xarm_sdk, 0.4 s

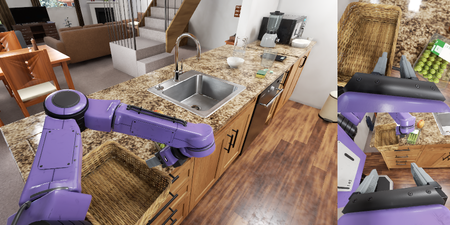R 368 -53 1243, -8 78 -63, 99 14 5, 91. L 389 389 1026, -21 66 -72, 98 14 -15, 37. Camera 114 60 1511, 60 57 -56, 69 -72 0
right.set_servo_cartesian([367.6, -53.0, 1243.3, 175.3, -51.1, 101.6])
right.set_gripper_position(823)
left.set_servo_cartesian([388.7, 389.2, 1026.2, -168.1, -42.5, 90.2])
left.set_gripper_position(333)

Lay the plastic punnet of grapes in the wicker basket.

right.set_servo_cartesian([387.9, 21.0, 1191.1, 176.9, -48.9, 93.6])
right.set_gripper_position(714)
left.set_servo_cartesian([444.8, 440.8, 1044.5, -173.7, -26.5, 86.0])
